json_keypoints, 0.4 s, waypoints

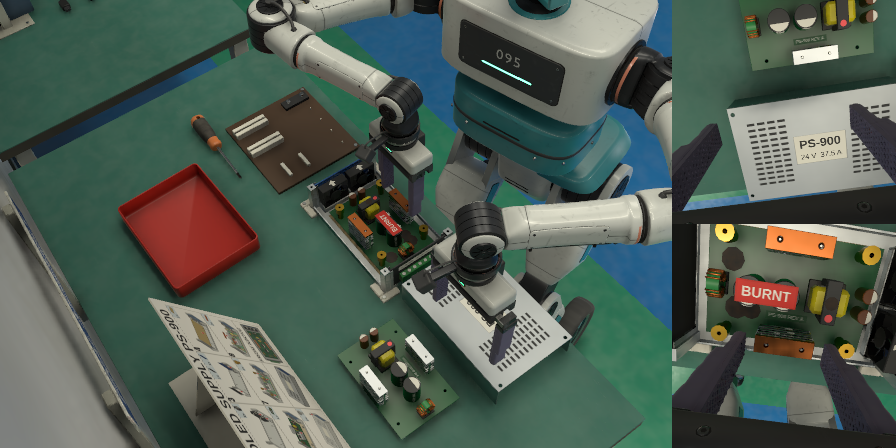R 330 -90 82, 0 0 -100, -25 -97 0, 75. L 519 191 167, 0 0 -100, -26 -97 0, 128. Base. Camera 1035 475 1267, -40 -43 -81, -65 75 -8
{"right": {"points": [330.9, -90.2, 202.2, 342.5, -44.5, 82.0, 318.3, -136.5, 82.3]}, "left": {"points": [518.5, 191.3, 287.1, 499.7, 119.9, 167.0, 537.7, 262.9, 167.2]}, "base": [0.0, 0.0, 0.000]}

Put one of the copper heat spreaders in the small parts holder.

{"right": {"points": [330.8, -90.4, 196.1, 342.5, -44.5, 76.1, 318.3, -136.5, 76.2]}, "left": {"points": [518.4, 191.3, 287.2, 499.7, 119.9, 167.1, 537.7, 262.9, 167.3]}}
